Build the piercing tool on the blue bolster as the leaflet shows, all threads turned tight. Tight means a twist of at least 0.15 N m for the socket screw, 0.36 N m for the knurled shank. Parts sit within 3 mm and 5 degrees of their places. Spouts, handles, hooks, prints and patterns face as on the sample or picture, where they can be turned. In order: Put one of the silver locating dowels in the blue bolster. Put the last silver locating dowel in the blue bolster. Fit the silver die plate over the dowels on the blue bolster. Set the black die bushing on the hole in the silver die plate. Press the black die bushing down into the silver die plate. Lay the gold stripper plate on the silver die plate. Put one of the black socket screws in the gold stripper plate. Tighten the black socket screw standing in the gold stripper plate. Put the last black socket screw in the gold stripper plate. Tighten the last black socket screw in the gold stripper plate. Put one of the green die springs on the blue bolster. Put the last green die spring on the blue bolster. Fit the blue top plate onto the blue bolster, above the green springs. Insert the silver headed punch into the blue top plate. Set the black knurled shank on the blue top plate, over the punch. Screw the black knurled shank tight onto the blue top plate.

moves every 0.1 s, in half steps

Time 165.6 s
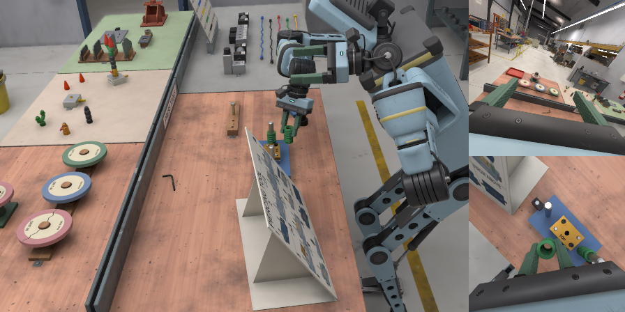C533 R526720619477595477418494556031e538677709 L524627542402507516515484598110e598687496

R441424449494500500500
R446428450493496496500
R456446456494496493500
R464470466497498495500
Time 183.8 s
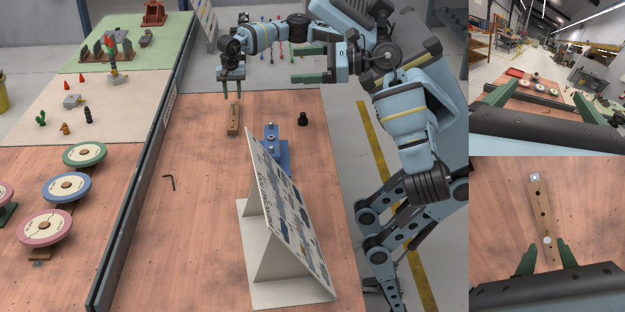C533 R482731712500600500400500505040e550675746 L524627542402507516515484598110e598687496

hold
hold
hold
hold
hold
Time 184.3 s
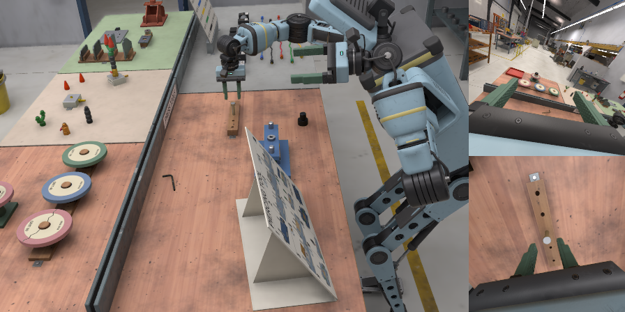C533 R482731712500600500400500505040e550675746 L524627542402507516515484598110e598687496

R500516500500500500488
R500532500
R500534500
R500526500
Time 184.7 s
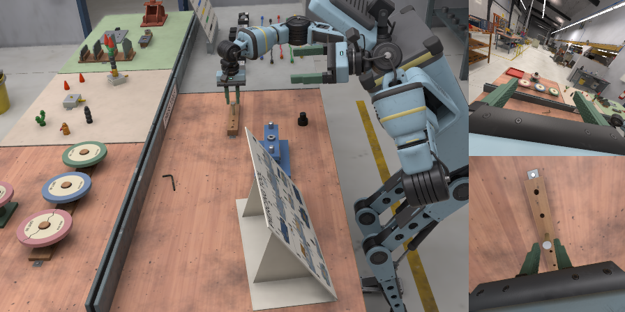C533 R482737712501600500400501505028e550677746 L524627542402507516515484598110e598687496

R500514500
R500506500
hold
R500500500500500500480
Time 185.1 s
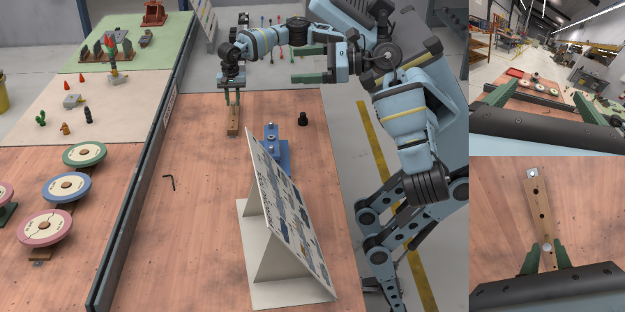C533 R482738712500600501400500505028e550678747 L524627542402507516515484598110e598687496

hold
hold
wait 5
R500500498
hold
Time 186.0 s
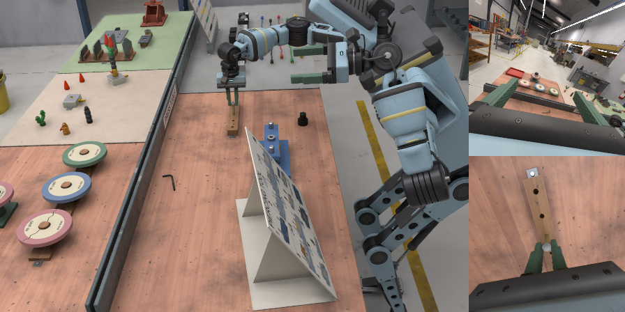C533 R482738712500600501400500505017e550678746 L524627542402507516515484598110e598687496

hold
R500478500
R500456498
R503432489
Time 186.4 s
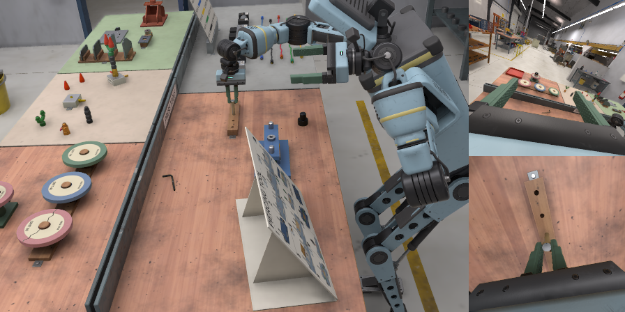C533 R482734712501600500400501505017e550676746 L523627542402507516515484598110e598687496

R508424475500500502500
R518434448500500508500
R527454421500500515500
R530466408498500523500
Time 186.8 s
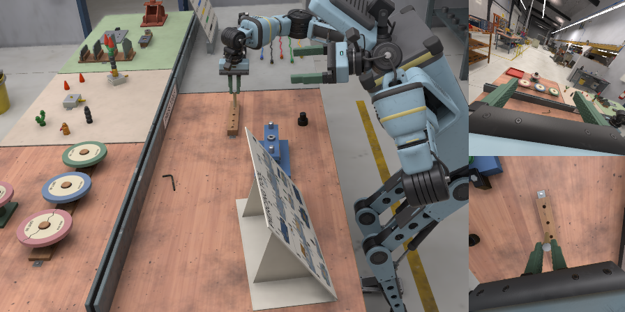C533 R485720701494600501400494505017e551670745 L524627542402507516515484598110e598687496

R531468403495500530500
R531468403491500529500
R530468401488498526500
R532468399489498519500e492478475
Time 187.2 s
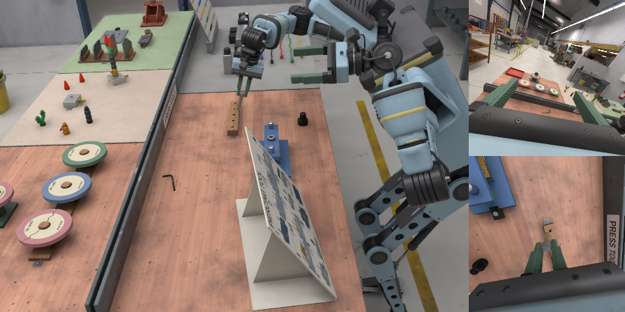C533 R492713680473596495404473506017e551666745 L524627542402507516515484598110e598687496

R536470400492498508500e485472458
R539470403495500495500
R541470403498500484500
R543472404502498475500
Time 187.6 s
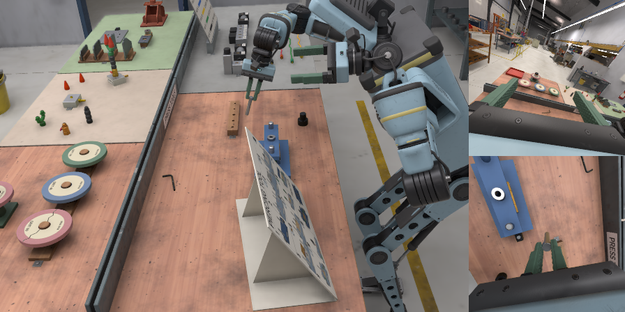C533 R500706658474596491403475507017e546661732 L524627542402507516515484598110e598687496

R545472404507498471500
R546472406511500470500
R542474408512500474500
R537482420508500482500
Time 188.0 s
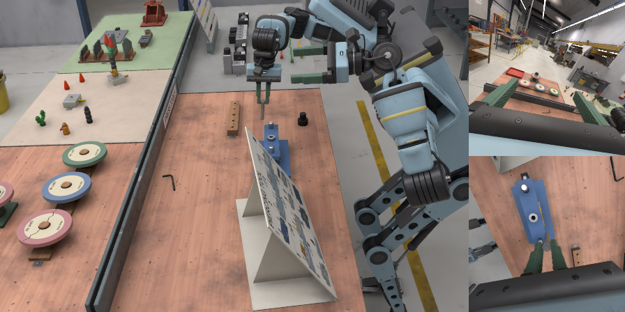C533 R509700637495600498400496505017e542657708 L524627542402508516515484598110e598687496

R529498435506500490500
R519526460503500495500
R509550479
R502548493
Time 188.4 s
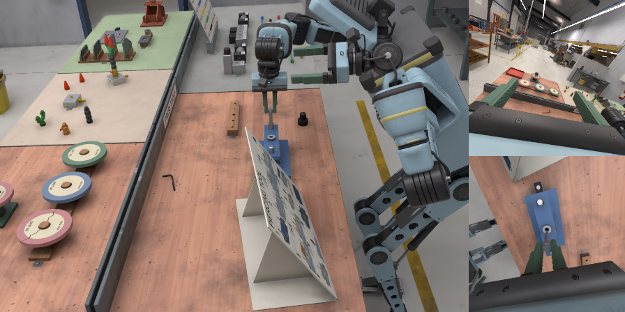C533 R514705627501600500400501505017e542659698 L524627542402507516515484598110e598687496

R500532498
R500514502
hold
R500500500
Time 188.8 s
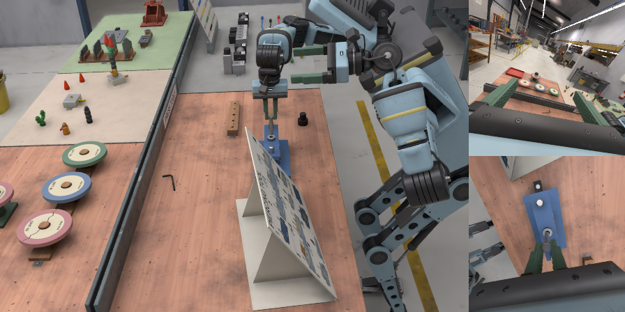C533 R514709627500600500400500505017e541661698 L524627542402507516515484598110e598687496

hold
R498502500
R498508500
R499516502
R500524502
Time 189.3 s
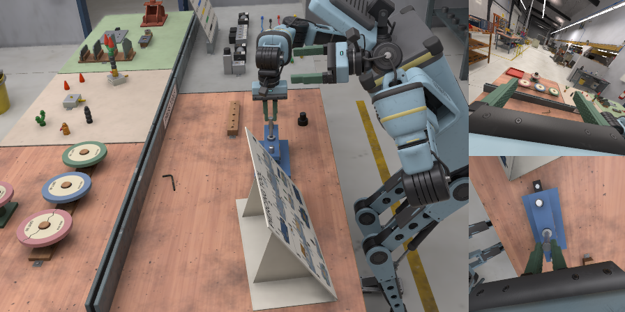C533 R514711627500600500400500505017e541662699 L524627542402507516515484598110e598687496

R500528500
R500532500
R500536500500500498500
R500538500
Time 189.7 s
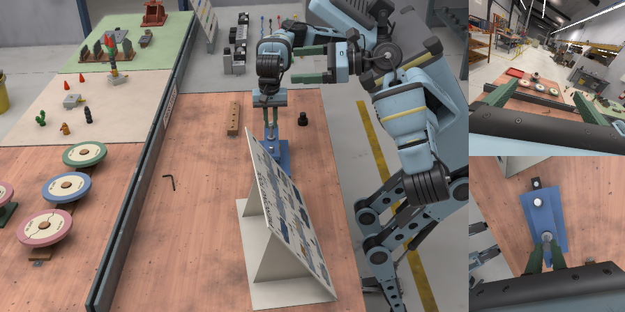C533 R514719627501600500400501505017e540666699 L524627542402507516515484598110e598687496

R500536500
R500532500e498508500
R500524500
R500516498
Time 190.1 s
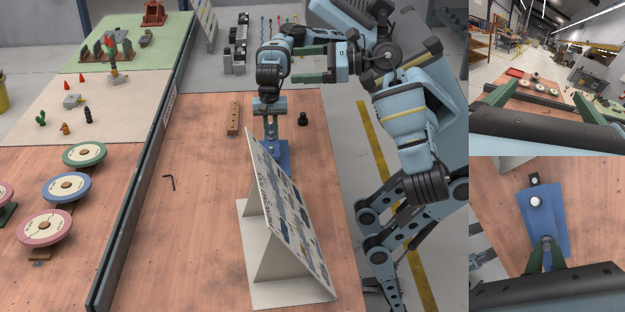C533 R514725627501600500400501505017e539669699 L524627542402507516515484598110e598687496

R500514500
R500508500
R500504500
hold
hold
